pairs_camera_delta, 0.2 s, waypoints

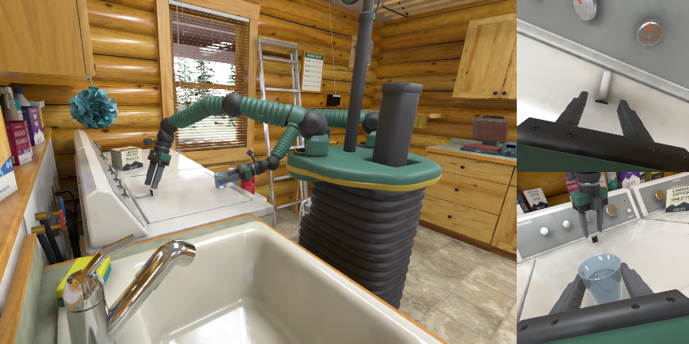R -179 35 1211, -94 30 -16, -24 -27 93, 61. L -459 52 1118, -29 96 0, -70 -21 68, 55. Base. Camera 423, 4 -96 -27

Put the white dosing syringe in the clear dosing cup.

R: position x=+0 y=+4 z=+1 grip=-2 | L: position x=+0 y=+7 z=+3 rotation rx=+0.3 ry=+0.1 rz=+0.4 grip=-5 | base forward=+1 left=+0 turn_left=+0.0
